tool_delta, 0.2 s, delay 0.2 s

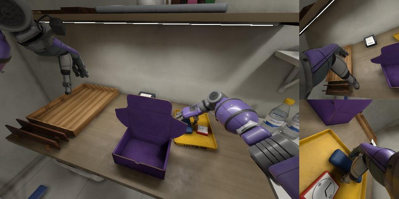R 212 502 492, 3 97 24, -100 0 9, 75, tips 15 2 124, 21 92 126, 4 92 125, -12 93 122. L -235 173 355, 0 100 0, 4 0 -100, 96, tips 15 12 123, 21 -106 124, 4 -106 125, -13 -107 122. Base. Camera 531, 0 57 82, 100 0 0

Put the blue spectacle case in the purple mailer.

R501500505500500500496t500504500i500498500m500497500r500497500 L500500500 B500500500
